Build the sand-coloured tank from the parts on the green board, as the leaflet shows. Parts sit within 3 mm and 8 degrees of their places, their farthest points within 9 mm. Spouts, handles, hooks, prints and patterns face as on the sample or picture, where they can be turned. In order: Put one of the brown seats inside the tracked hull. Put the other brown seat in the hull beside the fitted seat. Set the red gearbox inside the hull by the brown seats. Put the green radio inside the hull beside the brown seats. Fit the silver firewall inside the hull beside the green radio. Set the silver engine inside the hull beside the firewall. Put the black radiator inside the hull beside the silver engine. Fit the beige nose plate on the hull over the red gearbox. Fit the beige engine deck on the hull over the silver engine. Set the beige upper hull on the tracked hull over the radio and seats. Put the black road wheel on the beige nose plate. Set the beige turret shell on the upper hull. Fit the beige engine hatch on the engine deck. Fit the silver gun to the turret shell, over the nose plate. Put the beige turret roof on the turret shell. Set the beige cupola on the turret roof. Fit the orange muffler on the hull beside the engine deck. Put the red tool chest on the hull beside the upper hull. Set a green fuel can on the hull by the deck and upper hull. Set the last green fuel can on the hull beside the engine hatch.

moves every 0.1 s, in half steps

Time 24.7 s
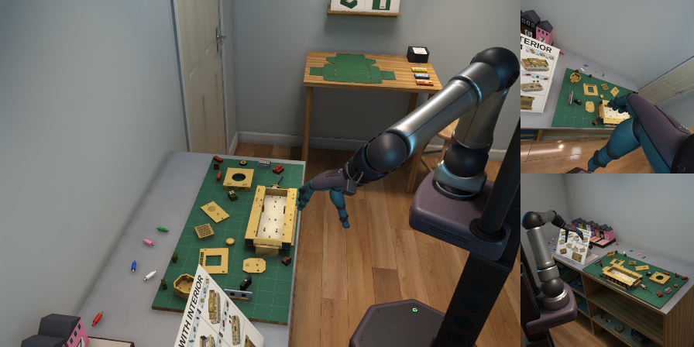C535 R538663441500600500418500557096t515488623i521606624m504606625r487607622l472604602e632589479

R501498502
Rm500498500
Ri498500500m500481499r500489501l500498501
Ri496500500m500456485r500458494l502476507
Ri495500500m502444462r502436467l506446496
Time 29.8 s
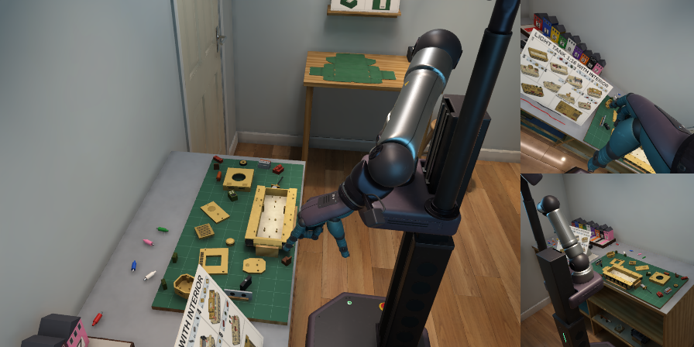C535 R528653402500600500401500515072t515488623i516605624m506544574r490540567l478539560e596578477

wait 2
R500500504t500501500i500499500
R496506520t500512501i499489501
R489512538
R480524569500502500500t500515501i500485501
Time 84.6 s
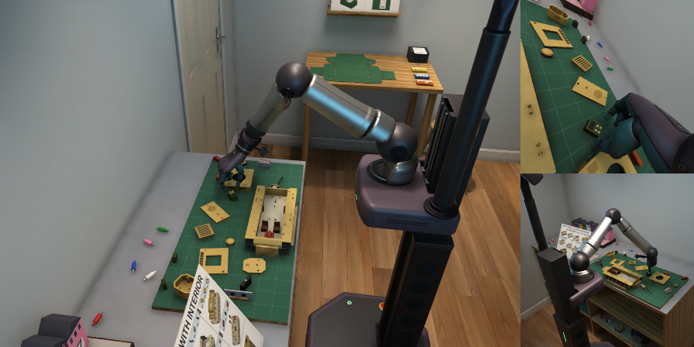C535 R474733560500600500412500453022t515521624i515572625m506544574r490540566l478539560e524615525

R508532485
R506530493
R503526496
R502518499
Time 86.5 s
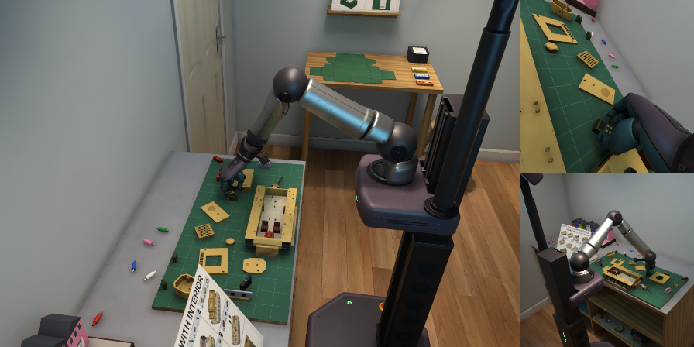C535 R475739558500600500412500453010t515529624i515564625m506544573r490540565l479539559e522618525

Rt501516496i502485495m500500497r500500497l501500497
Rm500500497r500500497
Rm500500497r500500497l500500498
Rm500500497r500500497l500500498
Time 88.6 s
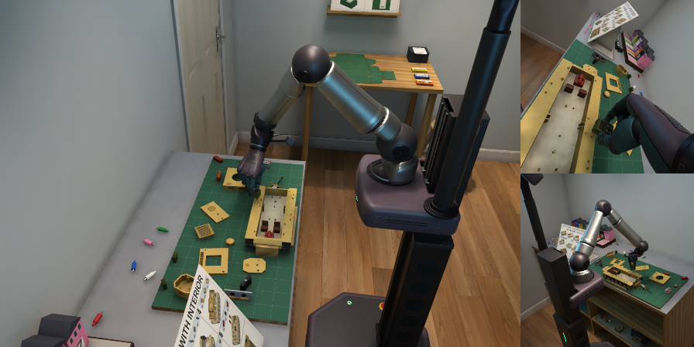C535 R497719535499600501461500408009t515530624i515563625m506545563r490542556l478542551e534599515

R578502421499458498500
R569508432499464498500
R554514450499470498500
R534526468500480500500
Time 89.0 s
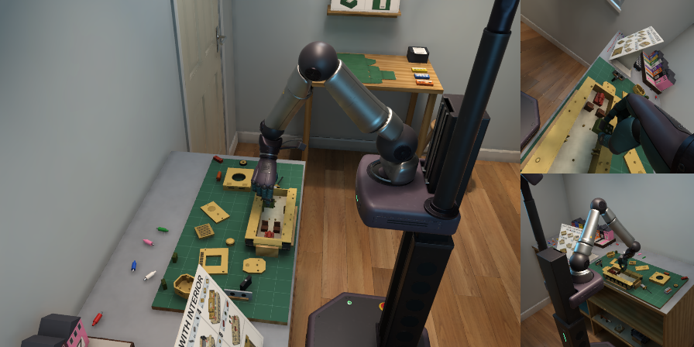C535 R509720523500600500482500402009t515530624i515563625m506545563r490542556l478542551e537596510

R517538485500488500500
R508546494
R504546500
R503536501
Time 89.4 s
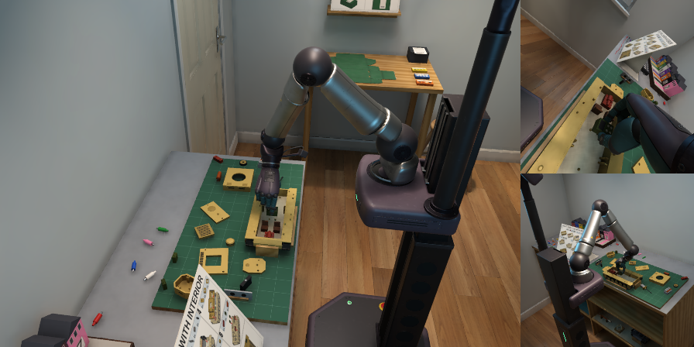C535 R511727521500600501487501401009t515530624i515563625m506545563r490542556l478542551e533600510

R503522501
hold
hold
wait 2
R501502502
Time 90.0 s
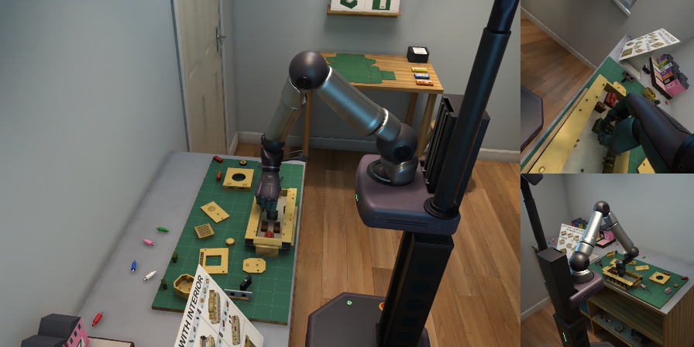C535 R511730521500600500487500401009t515530624i515563625m506545563r490542556l478542551e532602511

R502504504502500499500
R502508504
R503510501
R503512501
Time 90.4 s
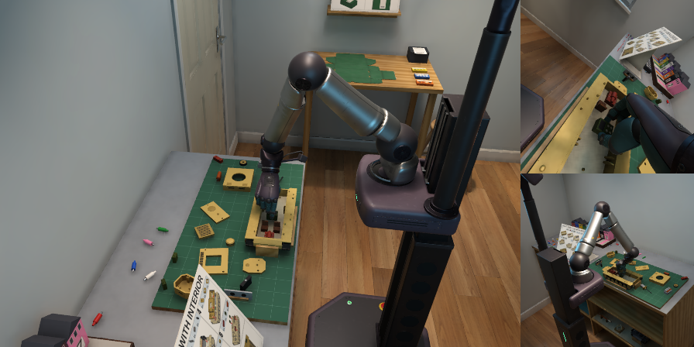C535 R511731522500600501487501401009t515530624i515563625m506545563r490542556l478542551e531603511

R503512501
R503512501
R503512501
hold
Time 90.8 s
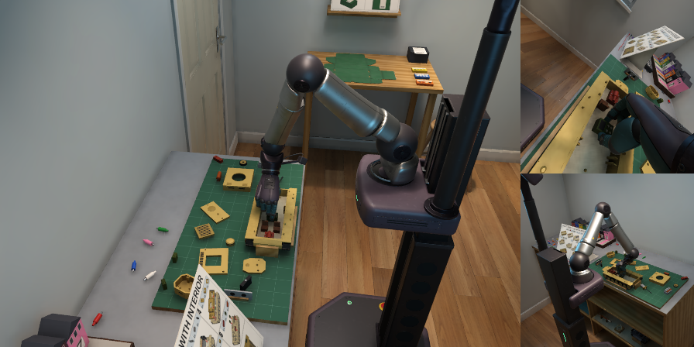C535 R511733522500600501487501401009t515530624i515563625m506545563r490542556l478542551e530605511

hold
R503498501
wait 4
R501500502
Rt501513496i502487496r500501500
Rt501505499i501495499
Rt500499500i500501500r500499500
Rt500497500i500503500r500499500
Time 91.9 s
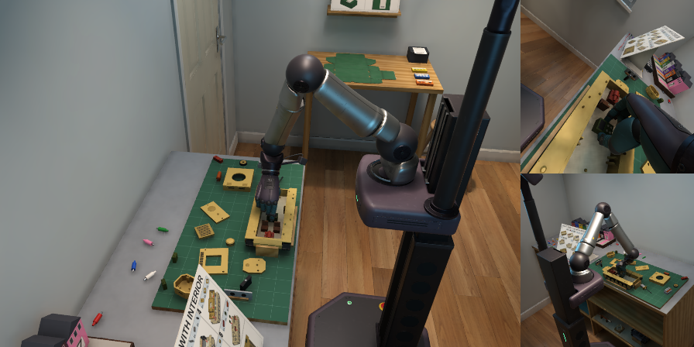C535 R511733522500600501487501401010t515529624i515564625m506545563r490543556l478542551e530605511

Rt500496500i500503500
hold
hold
Ri500501500m500499505r500499502l500498504
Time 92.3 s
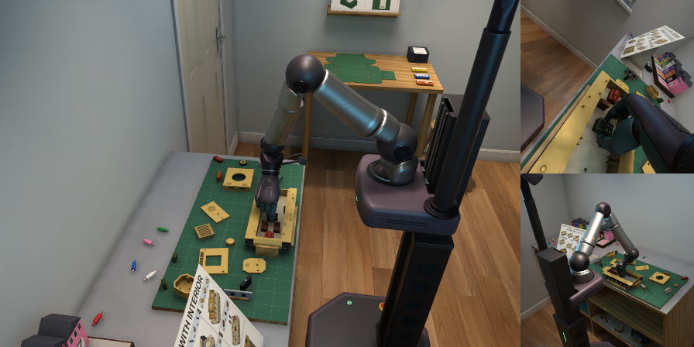C535 R511733522500600501487501401016t515525624i515567625m506545563r490542556l478542551e530605511

Rm500500506r500499506l500499503
R502488499i500501500m500500506r500499505l501498506
R502476499m500498505l500499502
R503466501m500498504r500500502l501498504
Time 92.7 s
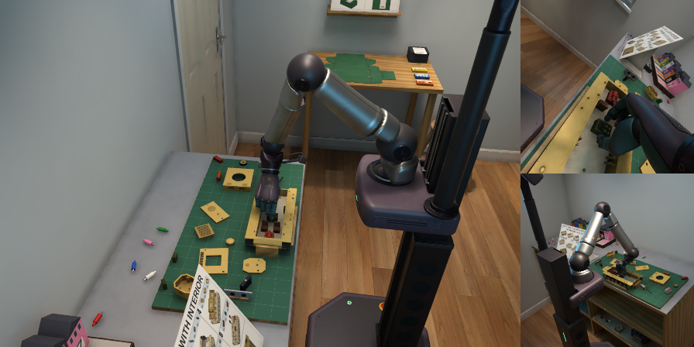C535 R511732521500600501487501401016t515525624i515569625m506544570r490541561l478540556e530604511

R503464501m500499504r500500502
R503472501
Rr500500502l500500502
Rm500501501r500500502
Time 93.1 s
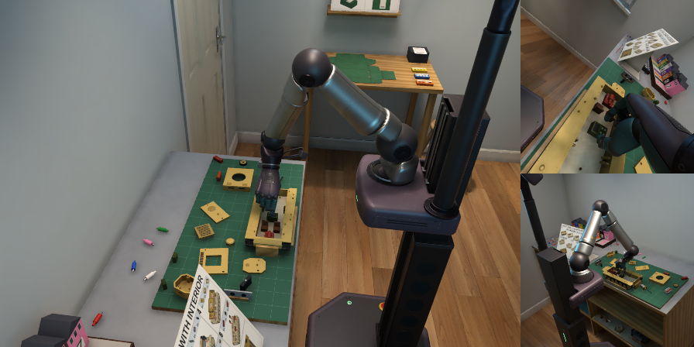C535 R511727521500600501487501401015t515525624i515569625m506543573r490540564l479539559e533600510

Rr500500502
Rr500500502
hold
Rt500499500i500501500
Rt500493502i500509502m499500509
Rt500481502i502521502m498508528
Rt500470500i505530500m497534546
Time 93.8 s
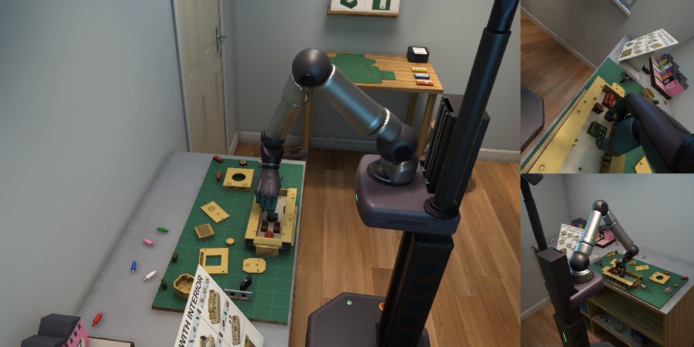C535 R511727521500600501487501401027t515518626i516578627m506543584r490540566l478539559e533600510

Rt500470497i507527497m499557541
Ri507517497m500548524
Ri504507498m503531505
Rm502515500
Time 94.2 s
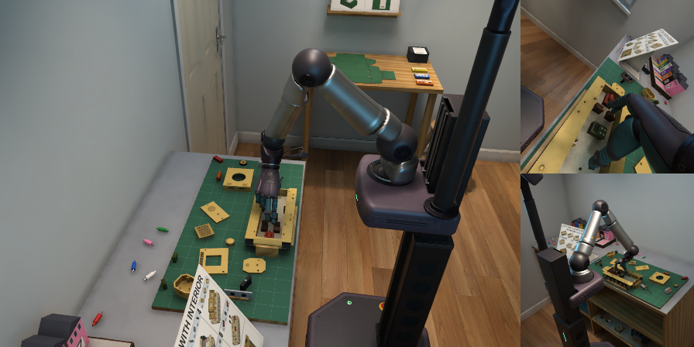C535 R511727521500600501487501401096t515489623i523604625m505598626r490540566l478539559e533600510

hold
hold
hold
R497490488t500514501i500490501m500490500
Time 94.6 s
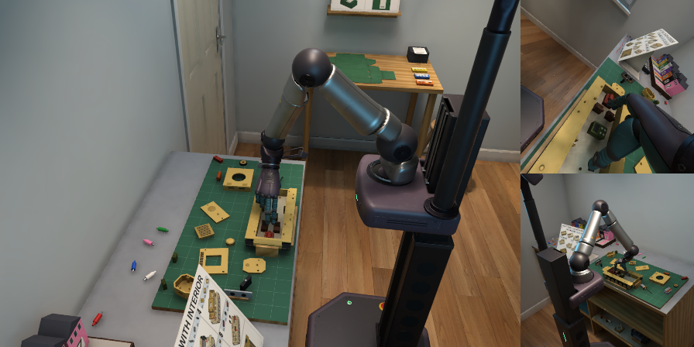C535 R511727521500600501487501401096t515488623i524605624m506606626r490540566l478539559e533600510

R492484473t500516501i500488501m500488500
R480480443t500515501i500487501m500489500
R471482416t500512500i500489500m500489500
R463486394t500514500i500489500m500488500
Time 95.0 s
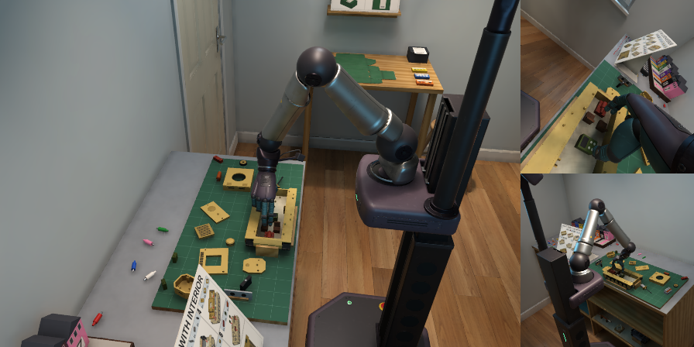C535 R507724512500600501487501401067t515507624i524589626m506591626r490540566l478539559e536598506

R457490383t500514500i500490500m500488500
R456494379t500512500i500489500m500488500
R457498377t500509500i500489500m500488500
R457498377498500501500t500508500i500488500m500488500
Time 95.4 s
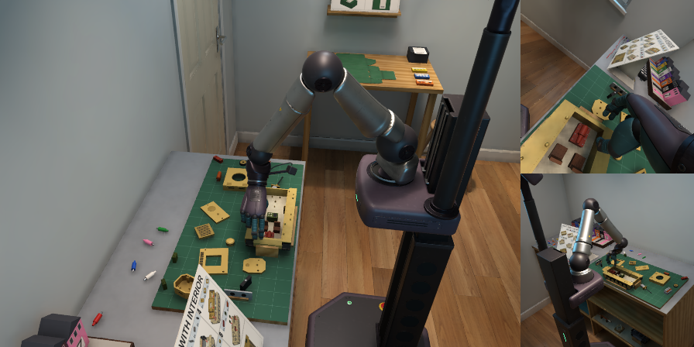C535 R499724491500600502487502401039t515522624i524575626m506576626r490540566l478539559e539597496

R457498377t500509500i500487500m500487500
R457498377t500509500i500487500m500487500
R457498377t500510500i500493500m500488500
R457498377t500504500i500493500m500494500
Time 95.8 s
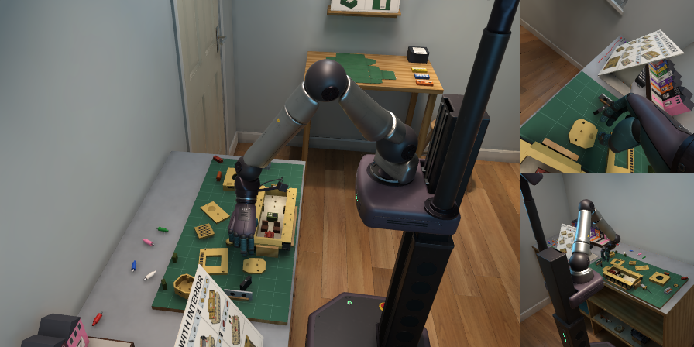C535 R493724473500600501487501401016t515531625i524562626m506562626r490540566l478539559e540599487

R457500377t500504500m500496500
R457502383t500503499i500495499m500497499
R462506392t501508498i499495498m500495498r500500498l501501498
R471510416t500501500i500500499m500500499r499500500l501500500
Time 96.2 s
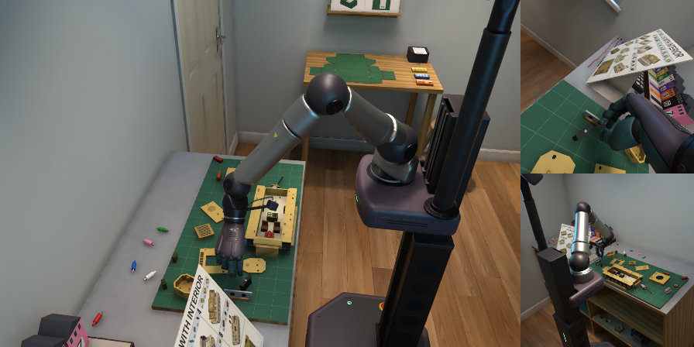C535 R484725451501600501487501401003t515538623i523556625m506556625r490540565l479539558e540604479

R481514441r499500500
R489522468r500500501
R496526487i500501501
R501522497498500501500
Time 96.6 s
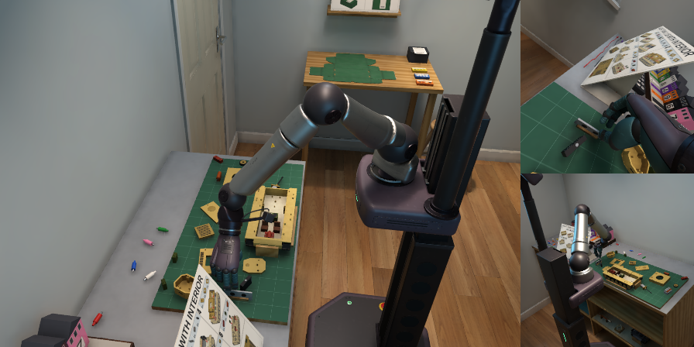C535 R482728445500600501487501401008t515535624i524559625m506558625r490540566l479539559e538608475

hold
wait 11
R502498504
hold
hold
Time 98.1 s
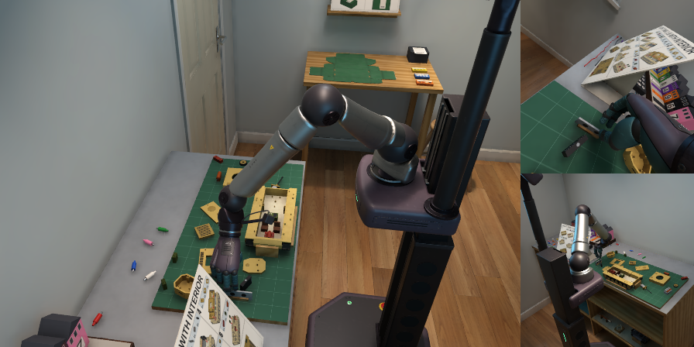C535 R482729446500600500487500401008t515535624i523558626m506558625r490540566l479539559e537609476

R512508501498502501500
R518520500
R521530499
R518532500
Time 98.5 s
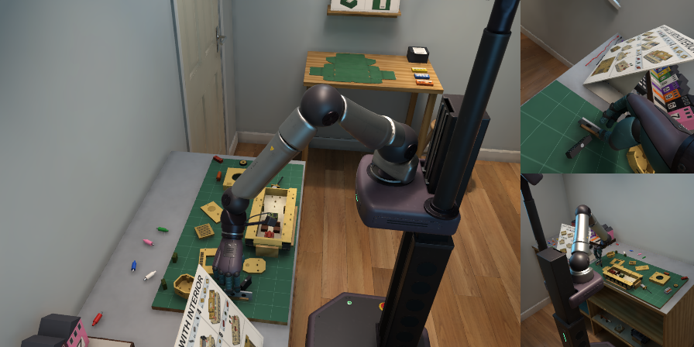C535 R484732446500600500486500401008t515535624i523558626m506558625r490540566l479539559e537610476

R511530499
R507526501
R503516501
hold
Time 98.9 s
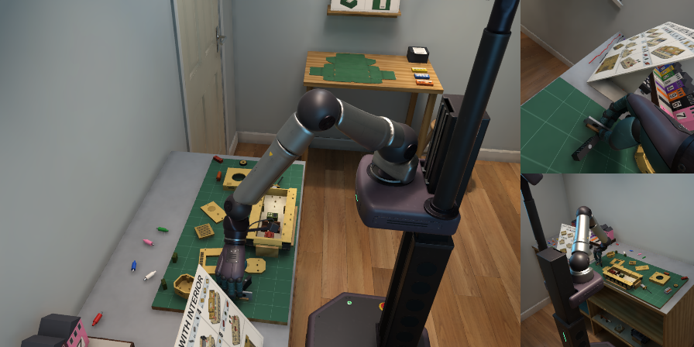C535 R485737445500600500486500401008t515535624i523558626m506558625r490540566l479539559e535612475

R503502501
Rt500505500i500494500m500496501
hold
Rt500506500i500493499m500496500
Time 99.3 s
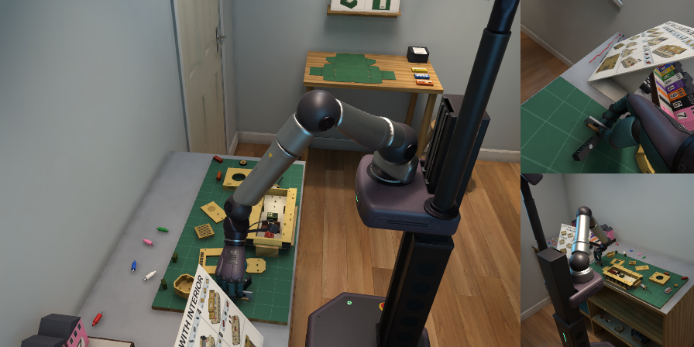C535 R485737445500600500486500401002t515538625i524555626m506556626r490540566l479539559e535613475

Rt500501499i500498499m500494499
Rt501506498i499496499m500498499
Rt501511496i499494498m500496498r500500497l500501498
Rt502515495i498492497m500496497l501500497
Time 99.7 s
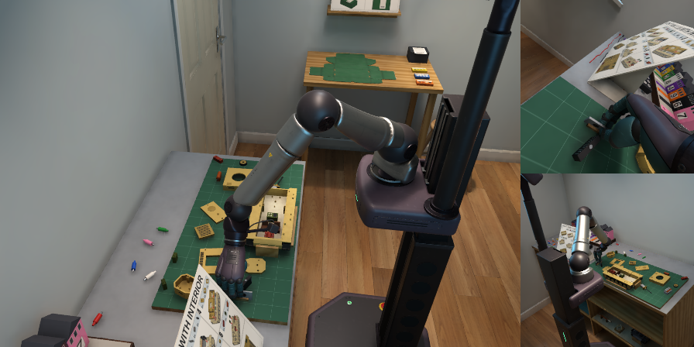C535 R485737445500600500486500401000t515538625i524554626m506554626r490540566l479539559e535613475

Rm500495497r500500497
Rr500500497l501500497
Rr500500497
Rl500500498
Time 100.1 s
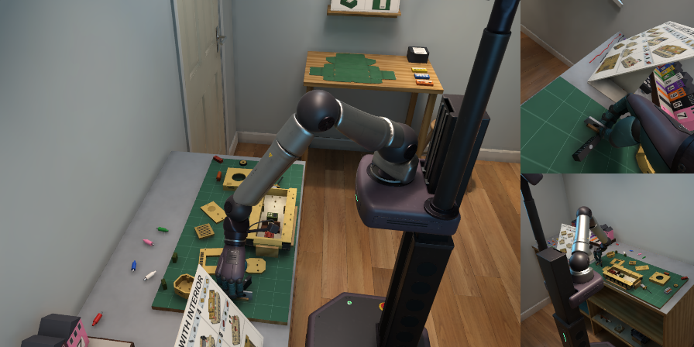C535 R485737445500600500486500401000t515539624i524553626m506554625r490540561l479539555e535613475

Rr500500497l500500498
hold
R501490502
R501476502r500501498l500501498
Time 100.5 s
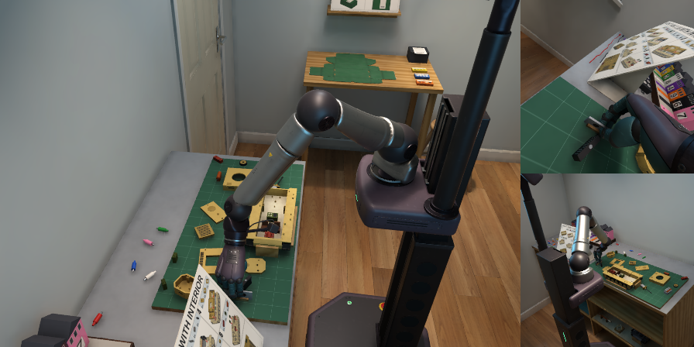C535 R485737445500600500486500401000t515539624i524553626m506554625r490540559l479539553e535613475

R503454507
R507430514
R512416534r499501499l500501499
R522412560
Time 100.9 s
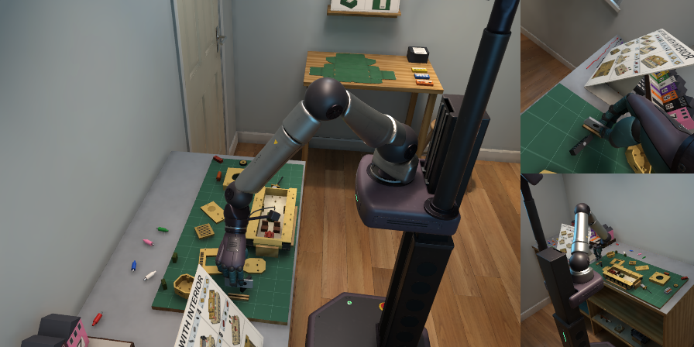C535 R486728447500600500486500401000t515539624i524553626m506554625r490541557l479540552e539606477

R530424590
R535444612r500501499l500501500
R541468622
R542484626
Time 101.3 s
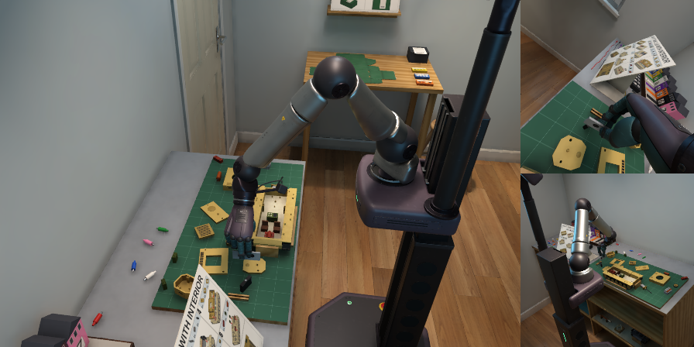C535 R491717463499600500486499401000t515539624i524553626m506554625r490542556l478542551e544596485

R543494628
R542496631
R542498631
R542498631
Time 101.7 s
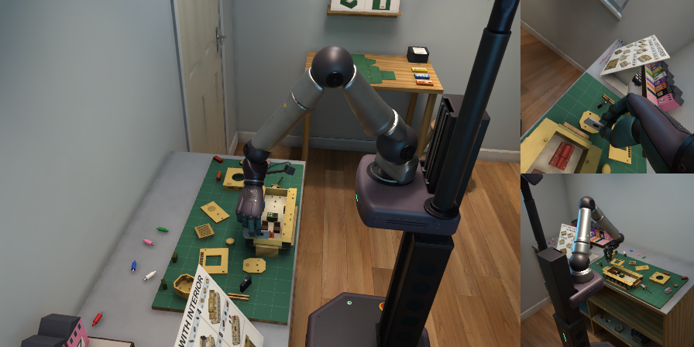C535 R497717485499600500486499401000t515539624i524553626m506554625r490542556l478542551e544593494

R542500631
R542500631
R542500631
R543500632
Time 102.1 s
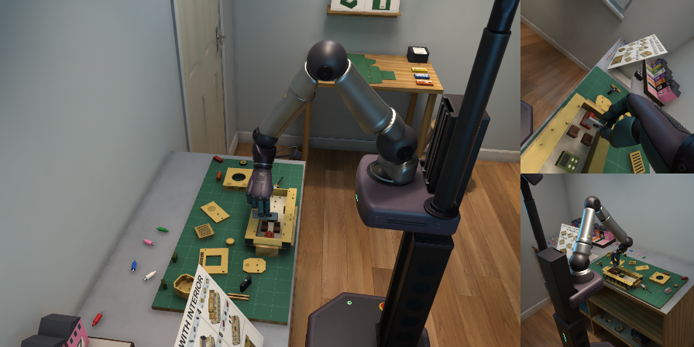C535 R505717509500600500486499401000t515539624i524553626m506554625r490542556l478542551e542593503

R542502626
R540504621
R535508601
R525510577
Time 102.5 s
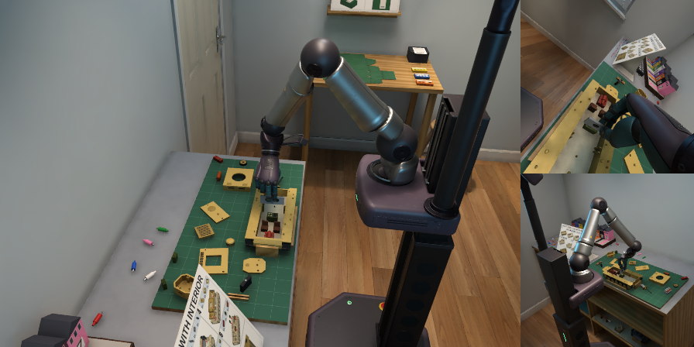C535 R510718526500600500486499401000t515539624i524553626m506554625r490542556l478542551e539595512

R518516547
R509524524
R504524509
hold
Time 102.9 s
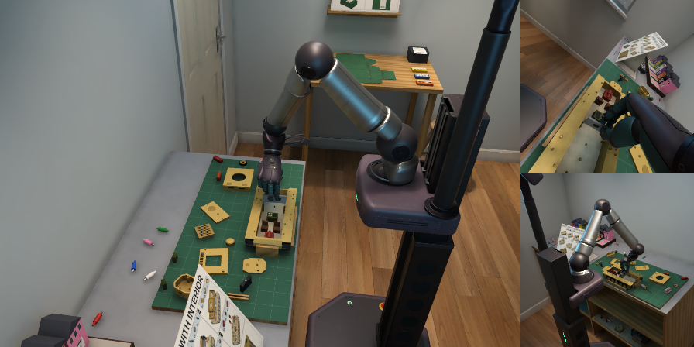C535 R512721532500600500486500401000t515539624i524553626m506554625r490542556l478542551e536598516

hold
R503500501501500502500
R503500501
hold
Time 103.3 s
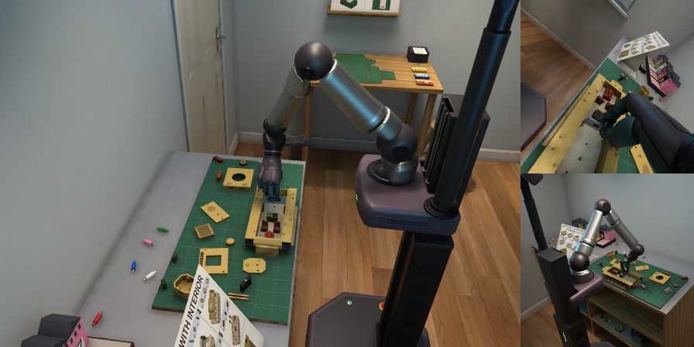C535 R512722532499600500486500401000t515539624i524553626m506554625r490542556l478542551e535598516

hold
R500502500499502498500
R500504500499506498500
R500508500
R500510500
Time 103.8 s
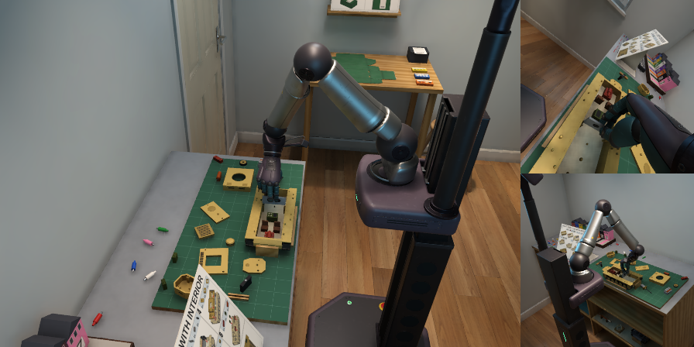C535 R512723532500600500484500401000t515539624i524553626m506554625r490542556l478542551e535599516

R502512499
R503514501
R503514501
R503514501
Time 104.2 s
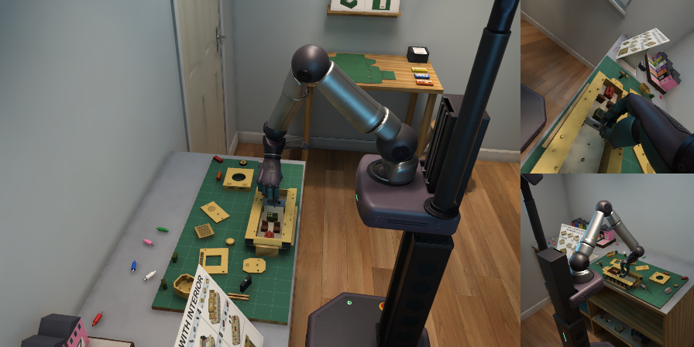C535 R512725532500600500484500401000t515539624i524553626m506554625r490542556l478542551e533600517

R501514502
R501516502
R501518502
R500518500
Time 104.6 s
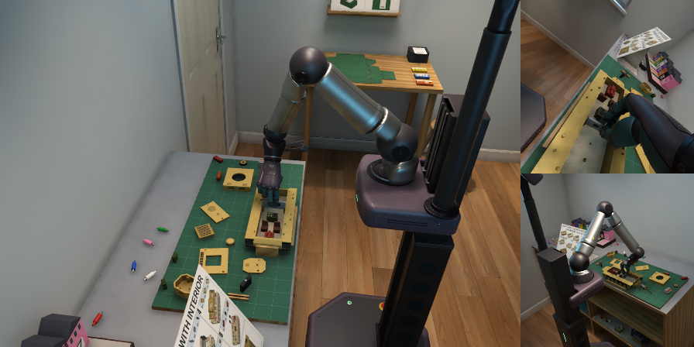C535 R512727532500600500484500401000t515539624i524553626m506554625r490542556l478542551e532602517

R500516500
R500516500
R501516502
R501518502
